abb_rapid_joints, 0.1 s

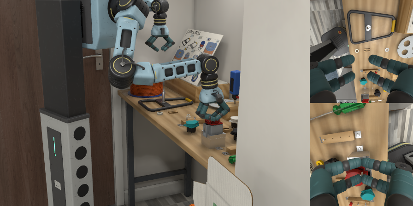R joints -42 19 49 119 -140 88 2, 201 -529 111, 12 -9 -99, -85 51 -15, 0, tips 19 -6 109, 19 7 109, -19 7 109, -19 -7 109. L joints 93 14 -94 91 -88 87 50, 439 -15 290, 0 1 -100, 89 -46 0, 22, tips 19 19 109, 19 -19 109, -19 -19 109, -19 19 109. Torso joints 828. Base. Camera -914 -1341 575, 68 68 -28, 71 -71 -1
T_ROB_R: MoveAbsJ [-41.6,18.5,49.4,118.6,-139.8,88.1,2.0], vmax, fine, tool0;
T_ROB_R: g_MoveTo 0.0;
T_ROB_R: Set_thumb [18.6,-6.5,108.6];
T_ROB_R: Set_index [18.6,6.7,108.8];
T_ROB_R: Set_middle [-18.6,6.6,109.3];
T_ROB_R: Set_ring [-18.6,-6.8,109.3];
T_ROB_L: MoveAbsJ [92.8,14.0,-94.1,91.4,-87.6,86.8,50.0], vmax, fine, tool0;
T_ROB_L: g_MoveTo 21.9;
T_ROB_L: Set_thumb [18.6,19.3,109.1];
T_ROB_L: Set_index [18.6,-18.9,108.8];
T_ROB_L: Set_middle [-18.6,-19.1,109.0];
T_ROB_L: Set_ring [-18.6,18.9,109.0];
Set_torso [827.9];
Set_base [0.0,0.0,0.0];

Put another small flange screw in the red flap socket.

T_ROB_R: MoveAbsJ [-41.4,18.5,49.0,118.2,-140.1,87.7,2.0], vmax, fine, tool0;
T_ROB_R: Set_thumb [18.6,-6.2,107.6];
T_ROB_R: Set_index [18.6,5.5,106.9];
T_ROB_R: Set_middle [-18.6,3.1,106.9];
T_ROB_R: Set_ring [-18.6,-3.1,107.0];
T_ROB_L: g_MoveTo 22.2;
T_ROB_L: Set_thumb [18.6,19.5,108.9];
T_ROB_L: Set_middle [-18.6,-19.4,108.8];
T_ROB_L: Set_ring [-18.6,19.0,108.9];
